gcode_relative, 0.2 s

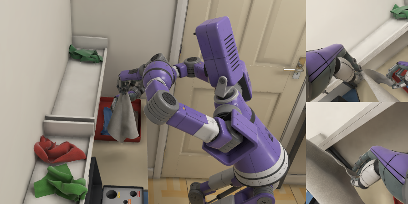R 559 -57 224, -10 92 -37, 99 11 0, 15, tips 15 31 124, 24 63 125, 6 59 126, -10 40 66. L 529 4 402, 21 1 -98, -97 -7 -21, 0, tips 15 -39 125, 25 -47 125, 3 -45 125, -10 -43 56. Base. Camera 242 1267 1305, 10 -80 -59, -98 -19 9

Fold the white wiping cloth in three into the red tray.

T1 G91 G1 X0.0 Y0.0 Z0.0 A0.0 B0.0 C0.0 S7.2
T1 M100 (thumb) 0.1 2.3 0.0
T1 M100 (index) 0.0 -2.4 0.0
T1 M100 (middle) 0.0 -3.5 0.1
